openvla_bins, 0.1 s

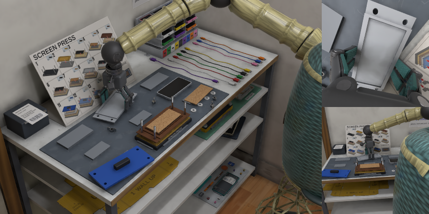R -179 -18 1851, 0 81 59, -93 -22 30, 95. Base. Camera 1107, 0 -81 -59

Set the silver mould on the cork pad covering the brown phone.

130 125 125 128 130 129 193 128 128 128
